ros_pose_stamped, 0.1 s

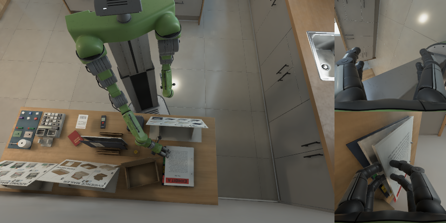R 580 16 833, 55 56 -62, 38 49 78, 3, tips 19 -12 148, 18 6 143, -18 6 144, -18 -11 148. L -103 225 698, -81 13 -57, 58 -2 -82, 126, tips 19 74 147, 18 -74 146, -18 -74 147, -18 74 147. Base. Camera 756 -50 2199, -34 12 -93, 34 94 0
right_pose: {position: {x: 0.5800, y: 0.0157, z: 0.8329}, orientation: {x: 0.311, y: 0.844, z: 0.398, w: 0.180}}
right_gripper: {position: 0.0025}
right_thumb: {thumb_x: 0.0186, thumb_y: -0.0124, thumb_z: 0.1480}
right_index: {index_x: 0.0184, index_y: 0.0061, index_z: 0.1427}
right_middle: {middle_x: -0.0184, middle_y: 0.0063, middle_z: 0.1441}
right_ring: {ring_x: -0.0184, ring_y: -0.0110, ring_z: 0.1479}
left_pose: {position: {x: -0.1033, y: 0.2248, z: 0.6981}, orientation: {x: -0.655, y: -0.598, z: 0.288, w: 0.361}}
left_gripper: {position: 0.1261}
left_thumb: {thumb_x: 0.0185, thumb_y: 0.0744, thumb_z: 0.1469}
left_index: {index_x: 0.0184, index_y: -0.0743, index_z: 0.1462}
left_middle: {middle_x: -0.0184, middle_y: -0.0740, middle_z: 0.1470}
left_ring: {ring_x: -0.0184, ring_y: 0.0739, ring_z: 0.1468}
base: {forward: 0.0000, left: 0.0000, turn_left: 0.000}

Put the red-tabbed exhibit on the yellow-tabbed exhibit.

right_pose: {position: {x: 0.5775, y: 0.0149, z: 0.8238}, orientation: {x: 0.318, y: 0.862, z: 0.363, w: 0.157}}
right_gripper: {position: 0.0000}
right_thumb: {thumb_x: 0.0186, thumb_y: -0.0069, thumb_z: 0.1456}
right_index: {index_x: 0.0184, index_y: -0.0003, index_z: 0.1402}
right_middle: {middle_x: -0.0184, middle_y: -0.0001, middle_z: 0.1417}
right_ring: {ring_x: -0.0184, ring_y: -0.0045, ring_z: 0.1449}
left_pose: {position: {x: -0.1028, y: 0.2249, z: 0.6982}, orientation: {x: -0.654, y: -0.598, z: 0.288, w: 0.361}}
left_thumb: {thumb_x: 0.0185, thumb_y: 0.0742, thumb_z: 0.1469}
left_middle: {middle_x: -0.0184, middle_y: -0.0739, middle_z: 0.1470}
left_ring: {ring_x: -0.0184, ring_y: 0.0738, ring_z: 0.1469}
base: {forward: 0.0002, left: -0.0001, turn_left: 0.000}
